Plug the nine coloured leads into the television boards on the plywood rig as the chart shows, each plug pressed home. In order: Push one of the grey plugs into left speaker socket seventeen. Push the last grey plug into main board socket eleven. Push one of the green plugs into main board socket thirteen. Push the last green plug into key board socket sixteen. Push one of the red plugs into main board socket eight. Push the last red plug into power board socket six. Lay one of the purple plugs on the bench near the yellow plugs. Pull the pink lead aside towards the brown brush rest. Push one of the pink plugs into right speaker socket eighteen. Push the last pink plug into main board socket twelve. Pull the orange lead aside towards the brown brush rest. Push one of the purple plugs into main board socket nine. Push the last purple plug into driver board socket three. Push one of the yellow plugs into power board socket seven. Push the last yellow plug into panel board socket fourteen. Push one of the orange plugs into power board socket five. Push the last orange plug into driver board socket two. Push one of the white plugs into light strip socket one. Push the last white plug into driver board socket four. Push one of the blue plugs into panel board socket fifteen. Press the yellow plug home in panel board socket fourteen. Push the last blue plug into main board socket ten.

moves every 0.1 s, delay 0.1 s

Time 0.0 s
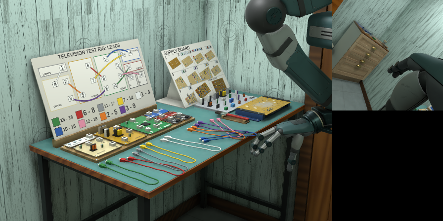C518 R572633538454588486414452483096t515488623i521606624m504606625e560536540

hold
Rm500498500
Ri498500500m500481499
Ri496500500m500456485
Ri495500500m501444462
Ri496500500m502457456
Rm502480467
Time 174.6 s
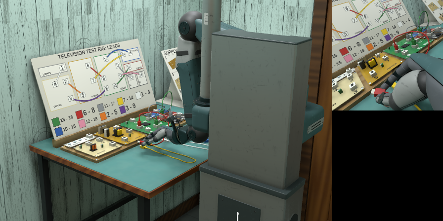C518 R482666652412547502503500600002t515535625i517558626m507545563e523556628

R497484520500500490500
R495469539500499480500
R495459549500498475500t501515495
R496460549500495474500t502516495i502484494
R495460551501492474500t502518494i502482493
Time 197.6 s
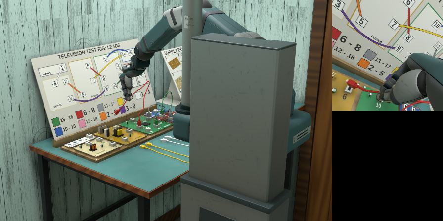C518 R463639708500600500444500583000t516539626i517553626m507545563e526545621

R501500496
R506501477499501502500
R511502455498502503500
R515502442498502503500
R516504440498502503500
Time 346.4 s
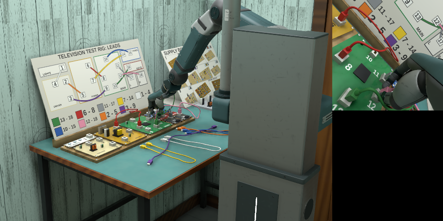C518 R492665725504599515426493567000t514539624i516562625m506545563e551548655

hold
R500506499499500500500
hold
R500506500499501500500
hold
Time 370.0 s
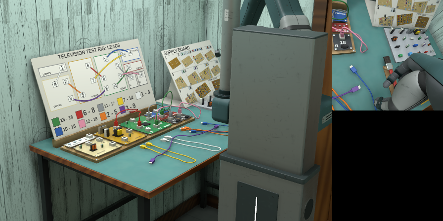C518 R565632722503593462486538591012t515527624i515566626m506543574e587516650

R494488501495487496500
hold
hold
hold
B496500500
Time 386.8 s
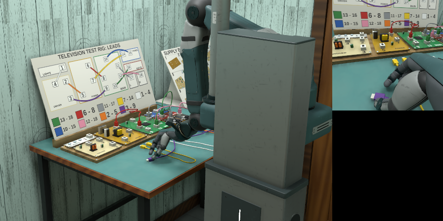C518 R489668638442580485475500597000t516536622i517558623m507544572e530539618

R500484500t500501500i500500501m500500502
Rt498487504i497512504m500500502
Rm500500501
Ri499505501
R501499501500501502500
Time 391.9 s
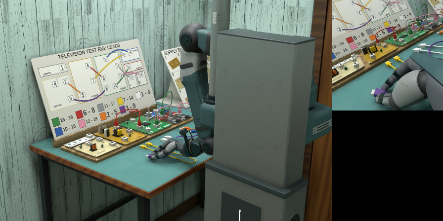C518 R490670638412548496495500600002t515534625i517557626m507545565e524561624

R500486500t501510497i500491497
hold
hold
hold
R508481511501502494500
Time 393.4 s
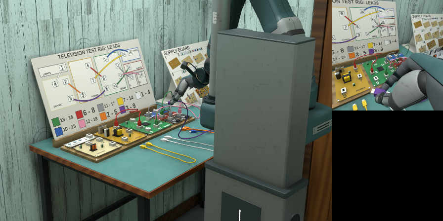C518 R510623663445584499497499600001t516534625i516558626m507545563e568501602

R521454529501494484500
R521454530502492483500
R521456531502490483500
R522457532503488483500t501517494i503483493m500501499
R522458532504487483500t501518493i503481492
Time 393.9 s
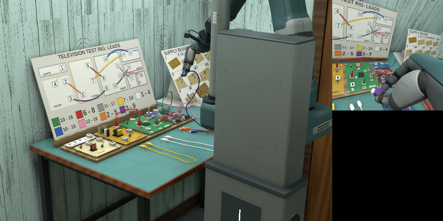C518 R521600678473596496483499599001t517535625i516558626m507545563e579496592

R523458532505484482500
R524460532506483482500
R524461532507482483500t501519494
R524461533509481483500
R524462532510481484500
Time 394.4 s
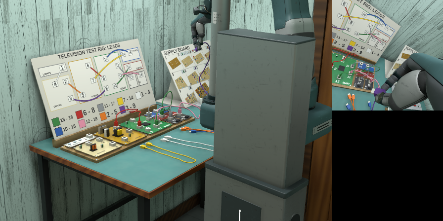C518 R534579694504600503455499589002t517534625i516557626m507546562e582496593

R525462532511482484500
R525462531512484485500
R526462531513485486500
R526463531513487486500
R525465529513489487500
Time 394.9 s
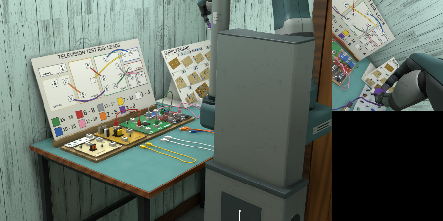C518 R548560711527593527431499572002t517534625i516557626m507546562e583497595

R517478519509493492500
R508491507
hold
Rt500514495i502486495
Rt500510497i502491497
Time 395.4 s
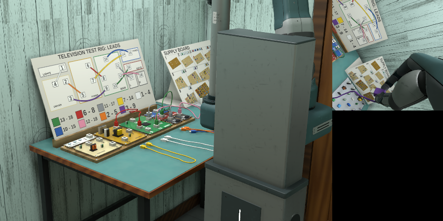C518 R553552717533587538425500566002t517534625i516557626m507546562e584497596

hold
hold
R501500500i501490497
hold
hold
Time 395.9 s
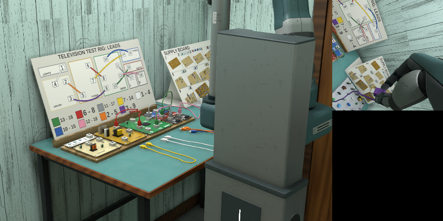C518 R554552718533587538425500566003t516534625i516558626m507546562e584497596

R500500500
hold
hold
hold
hold
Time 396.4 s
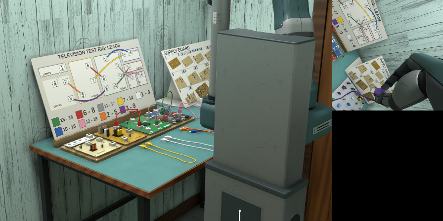C518 R554552718533587538425500566003t516534625i516558626m507546562e584497596

hold
R485500483497500503500
R470500466493500506500
R462499456492500507500
R461499456491501507500t501511497i502488496
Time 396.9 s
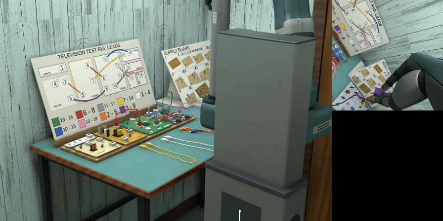C518 R544552707527591532425499566003t516534625i516558626m507546562e584495590

R461500457491501507500t501513496i503486495
R459500457491501508500t501515495i503484494
R459500456491502508500t501517495i503483494
R459500456491502508500t501518494i502481493
R459501455491502508500t502519493i503481492
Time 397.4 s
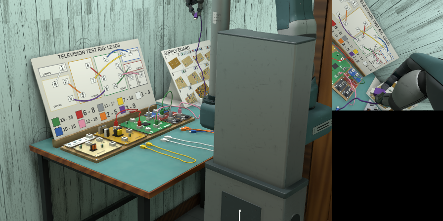C518 R526552687516597519427499568002t516534625i517558626m507546562e584494583

R459500455491502508500
R459500455491503508500
R459500455491503508500
R458500455491503508500
R459501455491503508500
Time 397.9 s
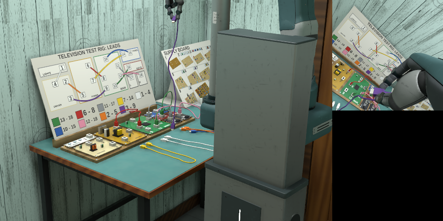C518 R505552665503600504430499571002t516534625i520557626m507545562e584494578

R459501454492503509500
R461501456492502508500
R474500471495501506500t504519494i499481492
R488500487
R497500496
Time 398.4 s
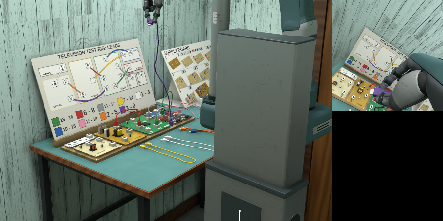C518 R488553648491599493433499574002t517534625i516557626m507545562e584494577

Rt503514496i502487496
Rt500510497i501491497
hold
R499500500
hold
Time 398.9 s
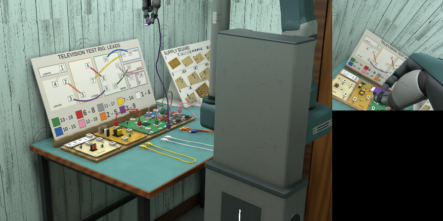C518 R488553647490599493432499574003t518534625i516558626m507545562e584494577

hold
hold
hold
B496500508
B489500524
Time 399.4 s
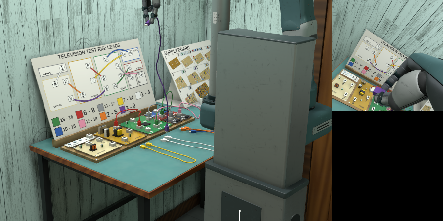C518 R487553647490599493432499574003t518534625i516558626m507545562e584494577

R498500498t499510497 B482499541
B479499549
B482499542
R502499501 B490500525
hold
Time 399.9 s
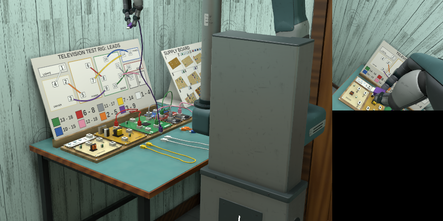C518 R470553627492599491423499564003t518534625i516558626m507545562e576494571

hold
R501500501t499509497
hold
hold
hold
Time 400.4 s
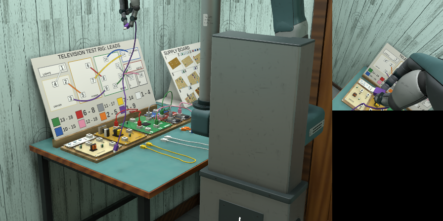C518 R471553627492599491423499564003t517533625i516558626m507545562e576494571

hold
hold
hold
hold
hold
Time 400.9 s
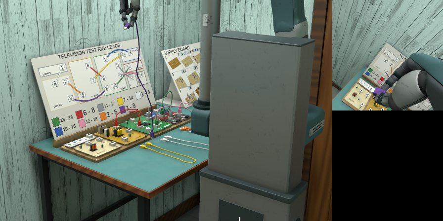C518 R471553627492599491423499564003t517533625i516558626m507545562e576494571

hold
hold
hold
hold
hold
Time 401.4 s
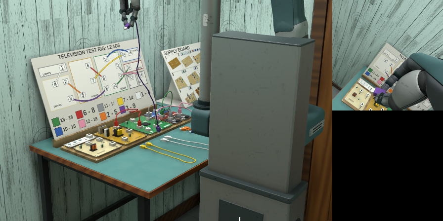C518 R471553627492599491423499564003t517533625i516558626m507545562e576494571

Rt499510498
hold
hold
hold
hold
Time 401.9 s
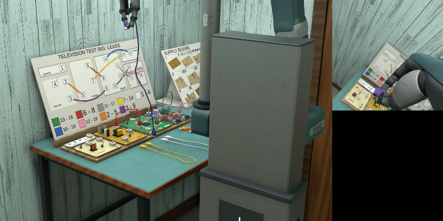C518 R471553627492599491423499564003t516533625i516558626m507545562e576494571

hold
hold
hold
hold
hold
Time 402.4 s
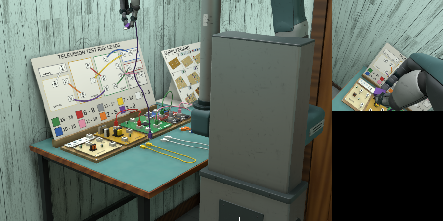C518 R471553627492599491423499564003t516533625i516558626m507545562e576494571

hold
R499502499
R496515494499500501500
R492530489498500501500
R493538490
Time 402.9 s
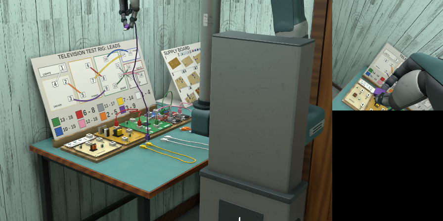C518 R469559625491599490423499564003t516533625i516558626m507545562e575494572

R497539496499500500500
R504538504500500499500
R509538513502501498500
R512539522503500498500
R513541530504500497500t501511496i502489496
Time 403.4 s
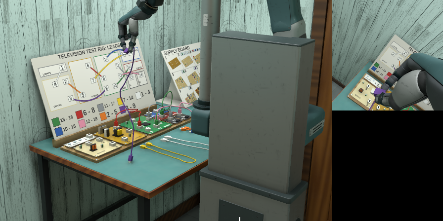C518 R470577627492599490423500564003t516533625i516558626m507545562e570495575

R511542536505500497500t501513496i502487495
R508543539505500497500t501515496i502486495
R506544542505501497500t501516495i503484494
R505543544504501497500t501518494i503483493
R507541547505502498500t502519493i504481492
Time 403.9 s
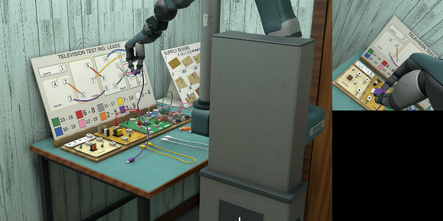C518 R475601648499600498424500565002t516534625i516557626m507545562e558500587

R509539549505503499500i503481492
R512537550505504499500
R514536551505504499500
R515535551505504500500
R515535550505504500500
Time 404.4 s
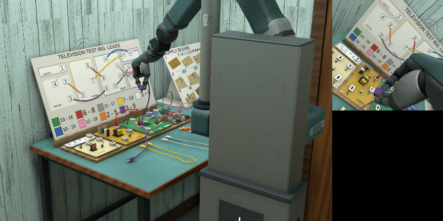C518 R480619671501600505427498568002t516534625i516557626m507545562e548510605

R515535550505504499500
R515536551505503499500
R513535548505503499500
R512535544505502499500
R509534535504501499500
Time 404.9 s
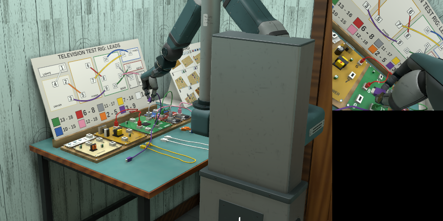C518 R487637695504599512431494572002t516534625i516557626m507545562e544525622

R505534526503501500500
R500533515502500500500
R496533507
R494532501501499500500
R494530498501499501500t501514496i502486495
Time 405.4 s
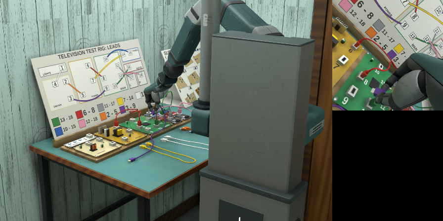C518 R488657705505599515431492572002t516534625i516557626m507545562e540540630

R496519498t501510497i501491497
hold
hold
hold
R500500500
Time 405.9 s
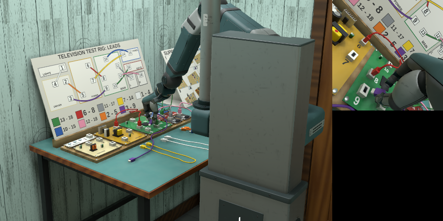C518 R487662704504599516431491572003t516534625i516558626m507545562e539543632

hold
R501501501
R502503502t501509498i501491497m500499501
R502506502m500499502
R501508501t501508498i501492498
R499506499m500500502
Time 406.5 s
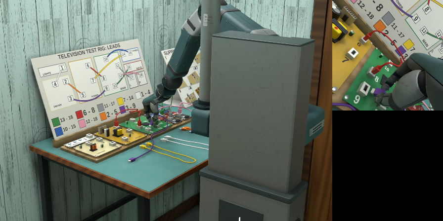C518 R487664705504599516431491572003t516533625i516558626m507544564e539545632

R497502496500499500500
R496498494500498499500
R495497494
R496497495500499500500t500508498m500500501
R498496498
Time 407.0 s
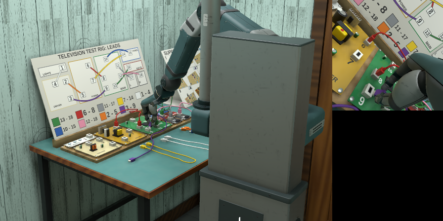C518 R486664703505599516429492570002t516533625i516558626m507545565e538545632

R499494499
R499492499
R498492497500499500500
R498495494
R499498493
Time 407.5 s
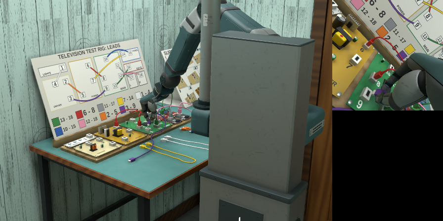C518 R485661701504599516429492570001t516534625i516556626m507545566e538542630

hold
R500499500
hold
hold
hold
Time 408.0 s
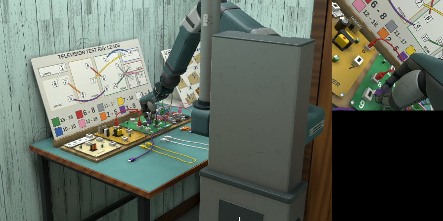C518 R485661701504599516429492570001t516534625i516557626m507545566e538542630

hold
R501503500497500497500
R501506501494500495500
R500506502
R499505503
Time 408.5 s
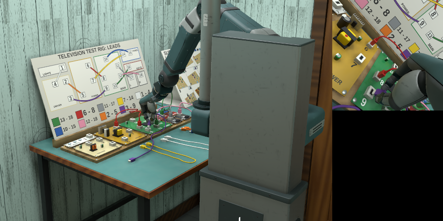C518 R485662701509599511429499570002t516534625i516557626m507545566e537543631

R499503502
R499503502
R500503500
R500502497
R498501495t502508498
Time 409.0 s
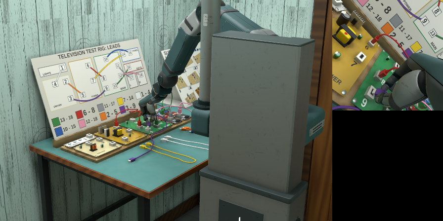C518 R485664701508599511429498570001t515534625i516557626m507545566e537545631

R496500494499499500500t502509497i501492497
R495500494t503510497i502490496m500500499
R495501494500499500500t502511497i502489496m500500498
R496501495500498500500t502510497i502490496
R496501495t499509497i501492497m500500498
